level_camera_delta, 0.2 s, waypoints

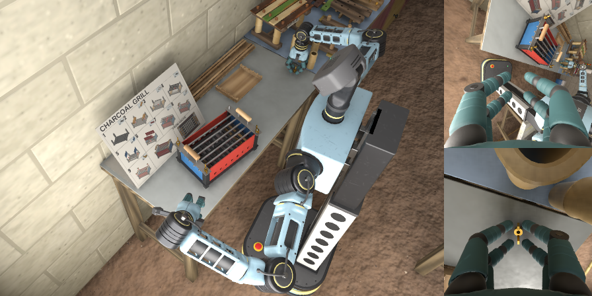R 393 1337 1377, 0 100 0, 94 0 -34, 13, tips 18 -15 131, 19 14 131, -19 14 131, -19 -15 131. L -50 1057 497, 18 77 61, 22 -64 74, 20, tips 19 18 131, 19 -18 131, -19 -18 131, -19 18 131. Base. Camera 2157, 2 83 56, 100 -3 0

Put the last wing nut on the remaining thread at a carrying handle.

R500500501500501500488t500508500i500495500m500493500r500507500 L500500500500500500501i500500500m500500500r500500500 B500500500
